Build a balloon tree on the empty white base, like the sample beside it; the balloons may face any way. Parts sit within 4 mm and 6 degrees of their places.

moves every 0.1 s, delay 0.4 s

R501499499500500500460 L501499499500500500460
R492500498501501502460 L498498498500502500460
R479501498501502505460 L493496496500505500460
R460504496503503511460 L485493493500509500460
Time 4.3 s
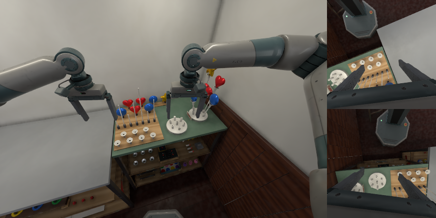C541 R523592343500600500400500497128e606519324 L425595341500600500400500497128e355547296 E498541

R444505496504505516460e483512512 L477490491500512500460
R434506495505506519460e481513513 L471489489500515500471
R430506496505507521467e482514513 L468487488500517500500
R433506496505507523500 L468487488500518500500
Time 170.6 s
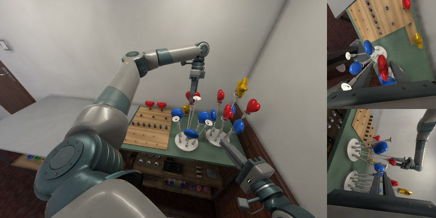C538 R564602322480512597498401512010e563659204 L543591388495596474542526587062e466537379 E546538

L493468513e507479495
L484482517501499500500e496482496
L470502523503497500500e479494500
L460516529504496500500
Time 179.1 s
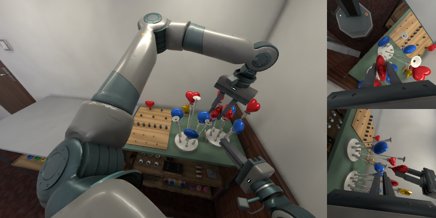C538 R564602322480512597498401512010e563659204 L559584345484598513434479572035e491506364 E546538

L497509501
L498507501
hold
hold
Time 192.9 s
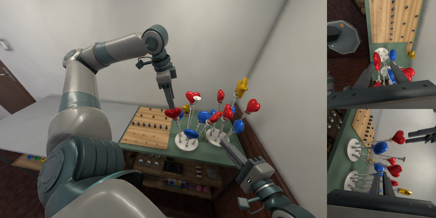C538 R565602323480512597498401512010e564659204 L510574361525597508504491599062e413534367 E546538

L525532553499503501500
L527535551500503501500e528501512
L528537549500503501500
L528537549500502501500
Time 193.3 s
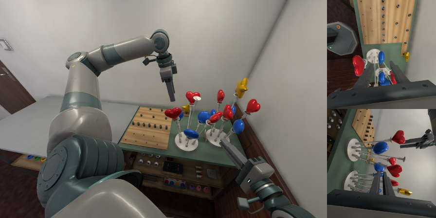C538 R565602322480512597498401512010e564659204 L514580381524597505507493600062e417536369 E546538

L529538548499502501500
L530539547499503500500
L530539546499503500500
L530539546500503500500e550511512
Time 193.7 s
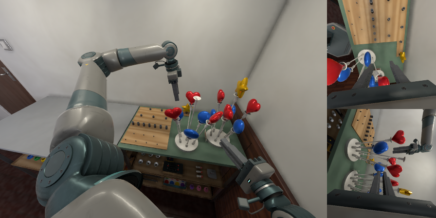C538 R564602322480512597498401512010e564659204 L523592398522597502511496599062e427536373 E546538

L530539546500502500500e555513511
L530540545500502501500e558517508
L530541544500502501500e563523506
L529541542e567526504
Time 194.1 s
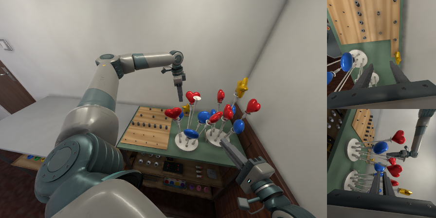C538 R564602322480512597498401512010e563659204 L533606414521598498514499599062e442540378 E546538

L525538535500501500500e561525500
L519532523501501500500
L512523512
hold
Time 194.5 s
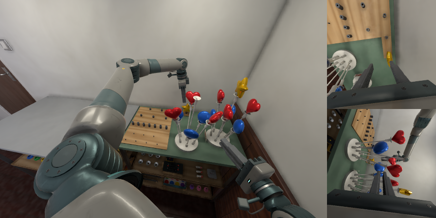C538 R564602322480512597498401512010e563659204 L543620430520598496517501599062e462546380 E546538

L502504500
hold
L500499498
hold
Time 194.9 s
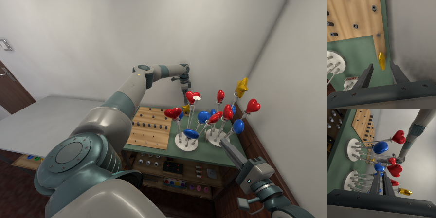C538 R564602322480512597498401512010e563659204 L548629437520598496518501598062e474552379 E546538

L501505498500500500481
L504515498
L506528497
L508538497
L508540497
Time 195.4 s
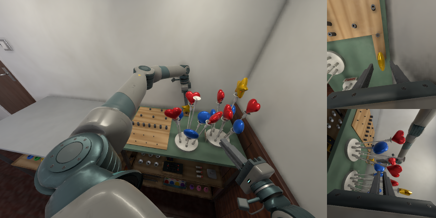C538 R564602322480512597498401512010e563659204 L548630437520598496517500598062e474552379 E546538

L507535497
L505524497
L502512498
hold
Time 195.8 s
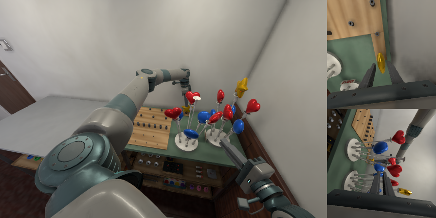C538 R564602322480512597498401512010e563659204 L550640436520598496518501598043e478559379 E546538

hold
hold
hold
hold
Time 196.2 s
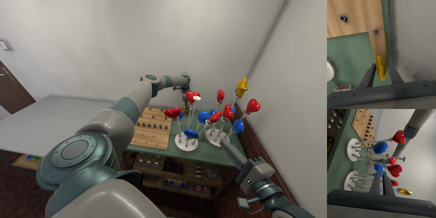C538 R564602322480512597498401512010e563659204 L552648436520598496517500598043e480563378 E546538

hold
L499497497
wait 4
L500499499500500500492
hold
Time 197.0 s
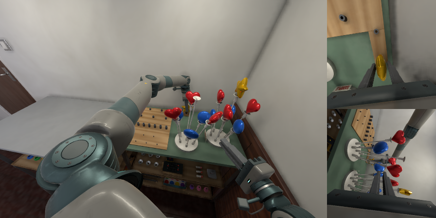C538 R564602322480512597498401512010e563659204 L552648436520598496518500598043e480563378 E546538

hold
hold
L500492498
L500481498
L500466495e495479502
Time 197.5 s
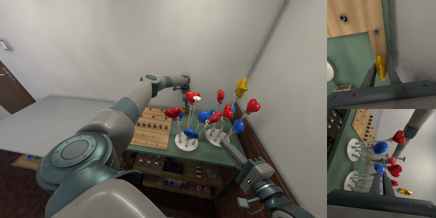C538 R564602322480512597498401512010e563659204 L552648436520598496517500598036e480563378 E546538

L499452490
L497443483
L497438478
L497436475e479465501
L497436474
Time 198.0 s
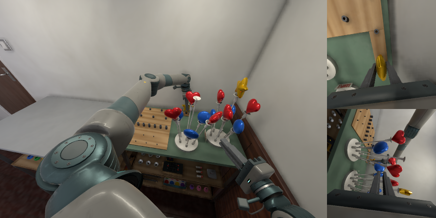C538 R564602322480512597498401512010e563659203 L552641435520598496518500598036e477557379 E546538

L497436473499500501500
L497437472
L497438471e490470496
L497438470500500501500e490470495
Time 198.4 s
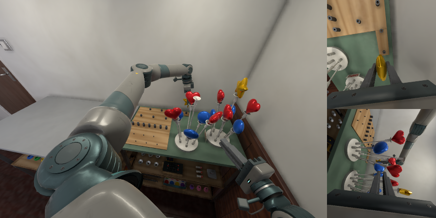C538 R564602322480512597498401512010e563659204 L551621429520598497517500598036e468545379 E546538

L496439468e490470494
L496439466e492472494
L496441464499500501500e493473493
L496443462e494474493
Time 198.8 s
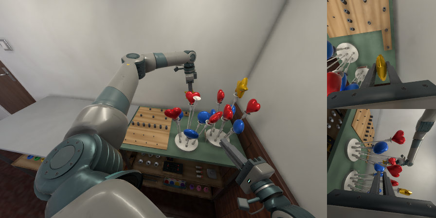C538 R564602322480512597498401512010e563659204 L550600420520598496517500598036e463534378 E546538

L495446459e494475493
L494449455e492476492
L493454450499500501500e491478492
L492460445e490480492
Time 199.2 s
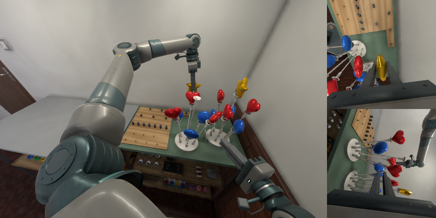C538 R564602322480512597498401512010e563659204 L549579409519598497517500599036e459524376 E546538

L492468440e490483493
L492477437e489485493
L492485437499501501500
L492492440
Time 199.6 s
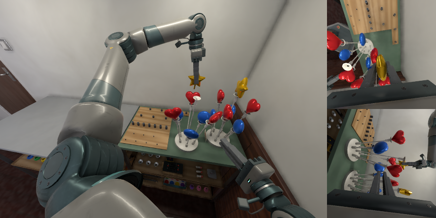C538 R564602322480512597498401512010e563659204 L547563394518598496517500599036e454516373 E546538

L493500451
L495508468
L498511483
L499508493
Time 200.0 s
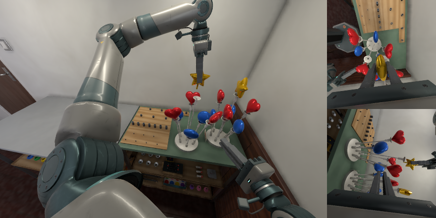C538 R564602322480512597498401512010e563659204 L544555374517598496517501599036e450512371 E546538

hold
hold
hold
L500505498
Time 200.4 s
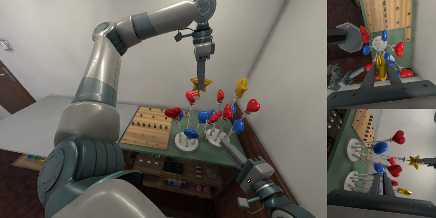C538 R564602322480512597498401512010e563659204 L542557363517598496518501598036e449513371 E546538

L499511498
L499515498
L499513498
L496509497501500499500
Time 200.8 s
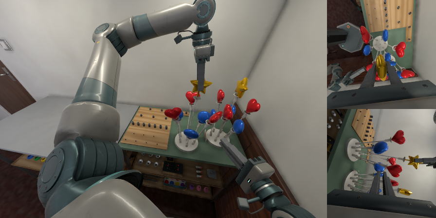C538 R564602322480512597498401512010e563659204 L542558363517598495518502598036e448513371 E546538

L493505495501500498500
L490502494501500497500
L489500494501500497500
L492501495e489502499
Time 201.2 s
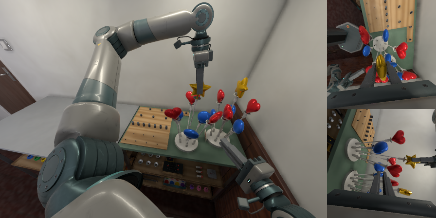C538 R564602322480512597498401512010e563659204 L541563363517598495518502598036e447515372 E546538

Le494500499
hold
L501500498
hold
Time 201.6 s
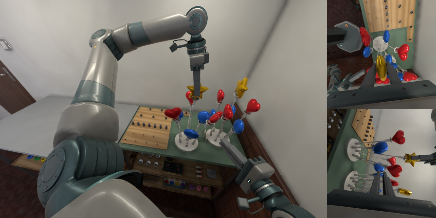C538 R564602322480512597498401512010e563659204 L538564361520598497518500598036e442517372 E546538

hold
hold
hold
hold
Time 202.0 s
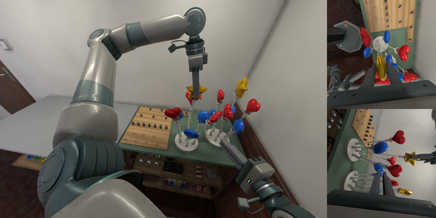C538 R564602322480512597498401512010e563659204 L538565361520598497518500598036e442517372 E546538

L500500499
hold
hold
hold
L500500498500500500526
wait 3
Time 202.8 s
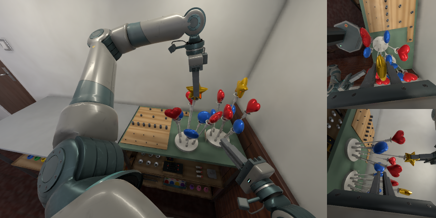C538 R564602322480512597498401512010e563659204 L538565361520598497518500598036e442517372 E546538

L499493498
L496483499
L494470499
L491459499
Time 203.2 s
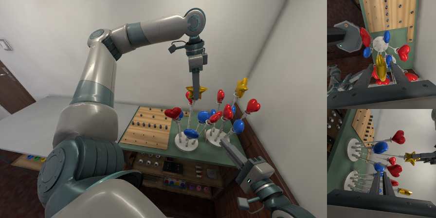C538 R564602322480512597498401512010e563659204 L538565361520598496518500598062e442517372 E546538

L490455499e498483493
L488458499e497483492
L481466499
L468475498
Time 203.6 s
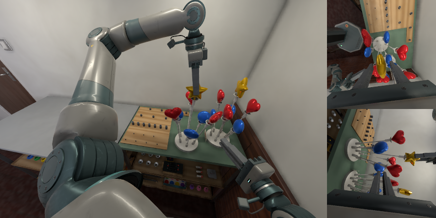C538 R564602322480512597498401512010e563659204 L536557362520598496518500598062e441515371 E546538

L454482498
L444488496
L440494495
L441500494
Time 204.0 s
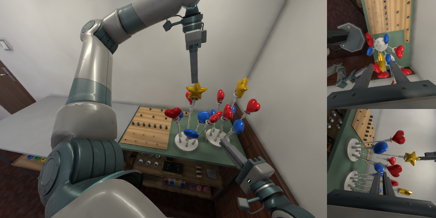C538 R564602322480512597498401512010e563659204 L530545362520598497518500598062e438511368 E546538

L450506494
L464511495
L479511496
L491507498
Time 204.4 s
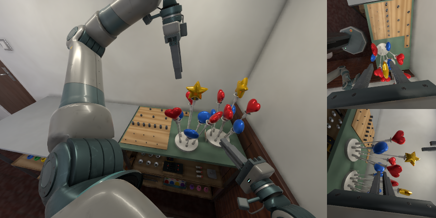C538 R564602322479512597498401512010e564659204 L511542361521598497518500598062e423517366 E546538

L497502498
Le498497498
hold
L500499498
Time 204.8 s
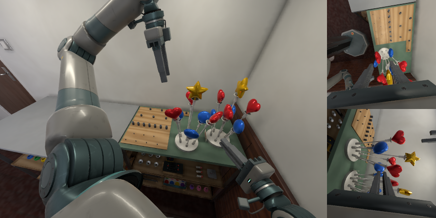C538 R565602322480512597498401512010e564659204 L501546360521598497518500598062e415523365 E546538

hold
hold
hold
hold
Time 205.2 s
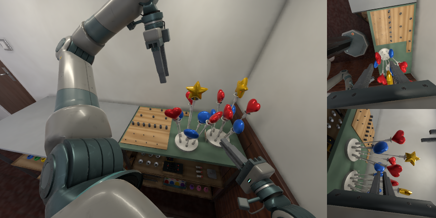C538 R565602322480512597498401512010e564659204 L501546360520598496518500598062e414522364 E546538

hold
hold
hold
hold
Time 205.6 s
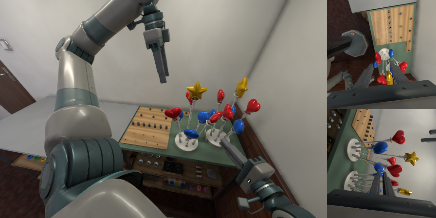C538 R565602322480512597498401512010e564659204 L501546360520598496518500598062e414522364 E546538

hold
hold
hold
hold
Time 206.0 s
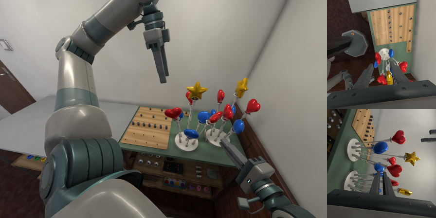C538 R565602322480512597498401512010e564659204 L501546360520598496518500598062e414522364 E546538

done
